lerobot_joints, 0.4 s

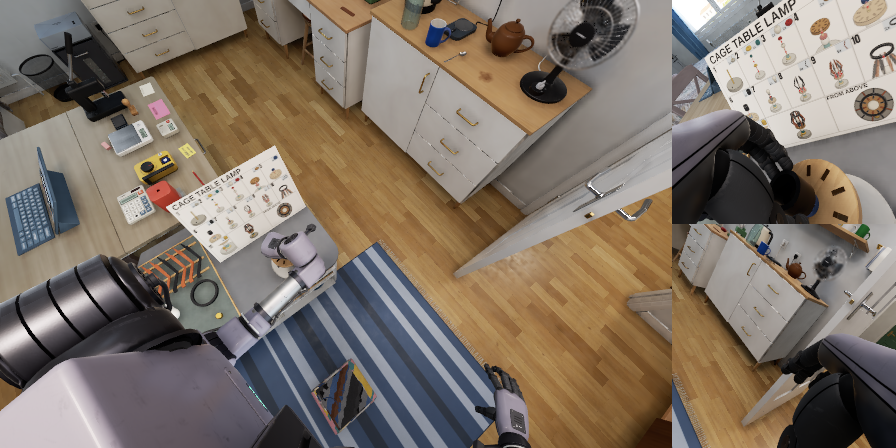R joints -20 30 97 59 -31 -36, 387 -375 157, 21 12 -97, 91 34 23, 96, tips 15 -12 123, 26 106 124, 5 106 125, -16 106 122, -40 102 103. L joints -17 -5 101 -40 -94 108, 260 351 179, 1 -1 -100, 30 -95 1, 42, tips 15 -18 124, 23 -76 125, 5 -75 125, -11 -40 66, -27 -38 59. Torso joints 639. Base. Head 44 67. Camera 202 40 1008, 28 27 -92, 69 -72 0
{"right_j1.pos": -19.9, "right_j2.pos": 30.3, "right_j3.pos": 97.0, "right_j4.pos": 59.2, "right_j5.pos": -30.6, "right_j6.pos": -36.0, "right_grip.pos": 100, "right_thumb_x.pos": 15.0, "right_thumb_y.pos": -12.1, "right_thumb_z.pos": 123.0, "right_index_x.pos": 25.9, "right_index_y.pos": 105.5, "right_index_z.pos": 124.4, "right_middle_x.pos": 5.0, "right_middle_y.pos": 106.4, "right_middle_z.pos": 125.3, "right_ring_x.pos": -16.1, "right_ring_y.pos": 106.3, "right_ring_z.pos": 121.7, "right_little_x.pos": -39.7, "right_little_y.pos": 102.1, "right_little_z.pos": 103.2, "left_j1.pos": -17.0, "left_j2.pos": -4.8, "left_j3.pos": 100.5, "left_j4.pos": -39.6, "left_j5.pos": -94.3, "left_j6.pos": 107.7, "left_grip.pos": 44, "left_thumb_x.pos": 15.2, "left_thumb_y.pos": -18.2, "left_thumb_z.pos": 124.0, "left_index_x.pos": 23.1, "left_index_y.pos": -75.6, "left_index_z.pos": 125.0, "left_middle_x.pos": 5.0, "left_middle_y.pos": -75.3, "left_middle_z.pos": 125.0, "left_ring_x.pos": -11.3, "left_ring_y.pos": -40.0, "left_ring_z.pos": 65.5, "left_little_x.pos": -27.1, "left_little_y.pos": -37.6, "left_little_z.pos": 59.4, "t1.pos": 638.8, "forward.pos": 0.0, "left.pos": 0.0, "turn_left.pos": 0.0, "pan.pos": 44.0, "tilt.pos": 67.1}

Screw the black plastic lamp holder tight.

{"right_j1.pos": -19.9, "right_j2.pos": 30.4, "right_j3.pos": 96.9, "right_j4.pos": 59.3, "right_j5.pos": -30.6, "right_j6.pos": -36.0, "right_grip.pos": 100, "right_thumb_x.pos": 15.0, "right_thumb_y.pos": -12.0, "right_thumb_z.pos": 123.1, "right_index_x.pos": 25.9, "right_index_y.pos": 105.4, "right_index_z.pos": 124.4, "right_middle_x.pos": 5.0, "right_middle_y.pos": 106.3, "right_middle_z.pos": 125.3, "right_ring_x.pos": -16.1, "right_ring_y.pos": 106.2, "right_ring_z.pos": 121.8, "right_little_x.pos": -39.7, "right_little_y.pos": 102.0, "right_little_z.pos": 103.2, "left_j1.pos": -11.6, "left_j2.pos": -3.5, "left_j3.pos": 96.7, "left_j4.pos": -34.6, "left_j5.pos": -105.8, "left_j6.pos": 121.2, "left_grip.pos": 32, "left_thumb_x.pos": 15.2, "left_thumb_y.pos": -20.4, "left_thumb_z.pos": 124.1, "left_index_x.pos": 22.6, "left_index_y.pos": -67.0, "left_index_z.pos": 125.0, "left_middle_x.pos": 5.0, "left_middle_y.pos": -65.2, "left_middle_z.pos": 125.1, "left_ring_x.pos": -11.6, "left_ring_y.pos": -40.7, "left_ring_z.pos": 64.8, "left_little_x.pos": -27.2, "left_little_y.pos": -37.9, "left_little_z.pos": 58.8, "t1.pos": 638.8, "forward.pos": 0.1, "left.pos": 0.0, "turn_left.pos": 0.0, "pan.pos": 44.0, "tilt.pos": 67.1}
